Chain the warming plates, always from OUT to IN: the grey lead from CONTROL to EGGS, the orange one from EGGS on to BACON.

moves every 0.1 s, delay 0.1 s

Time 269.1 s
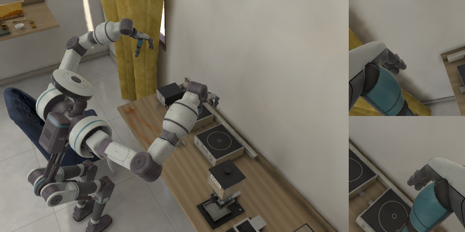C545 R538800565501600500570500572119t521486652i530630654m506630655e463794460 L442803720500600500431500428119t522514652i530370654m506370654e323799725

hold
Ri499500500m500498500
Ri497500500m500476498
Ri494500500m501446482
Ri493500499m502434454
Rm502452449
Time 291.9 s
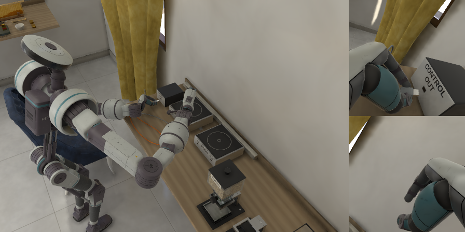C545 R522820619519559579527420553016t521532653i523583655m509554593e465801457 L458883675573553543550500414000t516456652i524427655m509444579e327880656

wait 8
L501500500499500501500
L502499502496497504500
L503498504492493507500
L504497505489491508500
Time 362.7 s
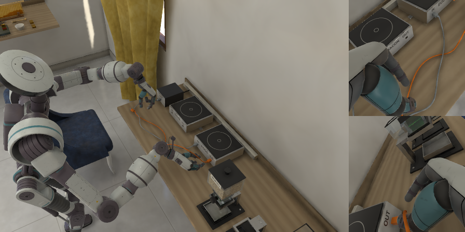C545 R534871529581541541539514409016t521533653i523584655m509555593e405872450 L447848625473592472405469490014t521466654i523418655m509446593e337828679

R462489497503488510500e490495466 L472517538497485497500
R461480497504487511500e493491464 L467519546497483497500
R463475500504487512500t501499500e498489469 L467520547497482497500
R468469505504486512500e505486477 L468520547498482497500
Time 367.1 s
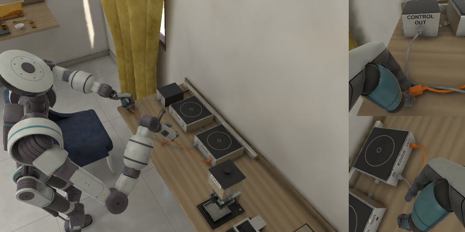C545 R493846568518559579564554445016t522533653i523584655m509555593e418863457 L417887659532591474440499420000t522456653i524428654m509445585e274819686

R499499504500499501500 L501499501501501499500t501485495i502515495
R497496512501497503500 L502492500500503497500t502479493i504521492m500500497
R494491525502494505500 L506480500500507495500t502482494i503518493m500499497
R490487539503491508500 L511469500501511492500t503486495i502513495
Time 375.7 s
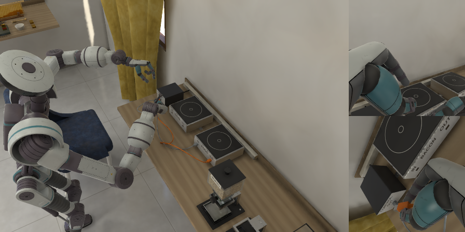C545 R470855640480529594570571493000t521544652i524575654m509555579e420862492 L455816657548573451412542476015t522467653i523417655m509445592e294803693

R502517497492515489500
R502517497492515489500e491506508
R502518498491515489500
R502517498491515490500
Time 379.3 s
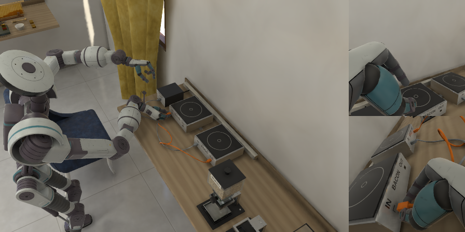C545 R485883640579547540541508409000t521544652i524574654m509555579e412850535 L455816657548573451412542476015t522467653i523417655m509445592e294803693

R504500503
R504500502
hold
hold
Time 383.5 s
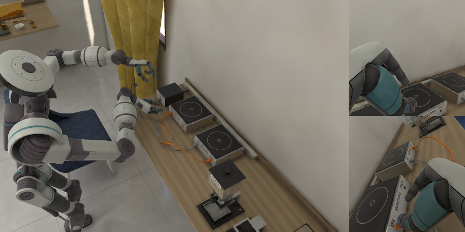C545 R469856632578547541542509410015t521533653i523584654m509553590e419849527 L455816657548573451412542476015t522467653i523417655m509445592e294803693

R482475488e458540504
R487478491m499501502e468526505
R493489495e481514503
hold
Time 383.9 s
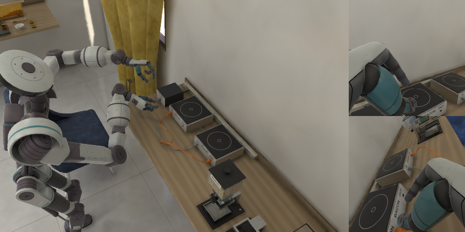C545 R463848628578547540541509409015t521533653i523583654m508554593e406861528 L455816657548573451412542476015t522467653i523417655m509445592e294803693

R501500500
hold
hold
hold
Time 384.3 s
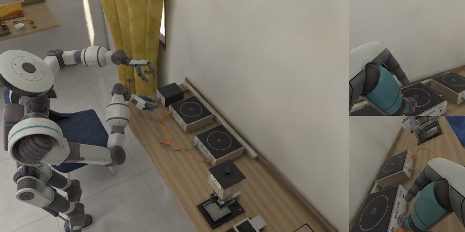C545 R464848628579547540541509409015t521533653i523583654m508554593e406861528 L455816657548573451412542476015t522467653i523417655m509445592e294803693

hold
hold
hold
hold
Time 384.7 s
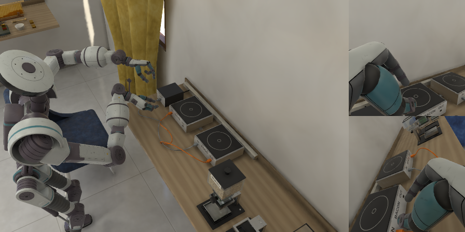C545 R464848628579547540541508409015t521533653i523583654m508554593e406861528 L455816657548573451412542476015t522467653i523417655m509445592e294803693

hold
hold
hold
hold
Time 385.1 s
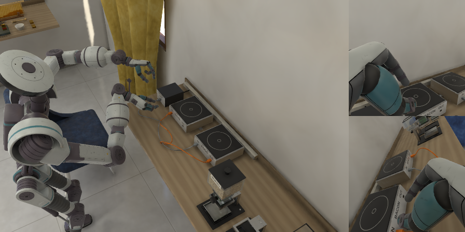C545 R464848628579547540541508409015t521533653i523583654m508554593e406861528 L455816657548573451412542476015t522467653i523417655m509445592e294803693

done
